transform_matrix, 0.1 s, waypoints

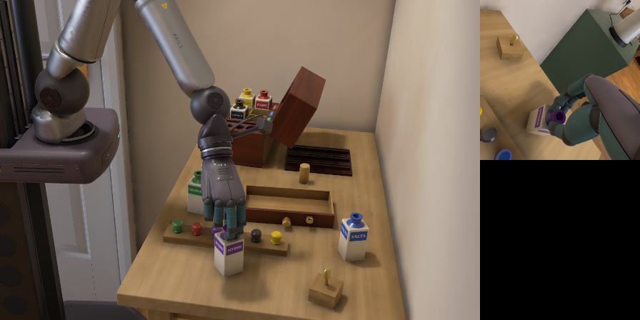R 442 -283 94, 0 0 -100, 27 -96 0, 14, tips 15 30 124, 24 58 126, 6 61 125, -10 40 64, -21 39 58. Base. Camera 443 -1122 667, 1 89 -45, 100 0 3
matrix: 0.962 0.272 -0.004 0.442 0.272 -0.962 0.002 -0.283 -0.004 -0.003 -1.000 0.094; gripper: 0.014; thumb: 0.015 0.030 0.124; index: 0.024 0.058 0.126; middle: 0.006 0.061 0.125; ring: -0.010 0.040 0.064; little: -0.021 0.039 0.058
base: 0.000 0.000 0.000

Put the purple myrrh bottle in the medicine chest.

matrix: 0.962 0.272 -0.004 0.442 0.272 -0.962 0.002 -0.283 -0.004 -0.003 -1.000 0.106; gripper: 0.000; thumb: 0.017 0.043 0.121; index: 0.023 0.050 0.123; middle: 0.006 0.055 0.123; ring: -0.010 0.040 0.060; little: -0.021 0.040 0.054
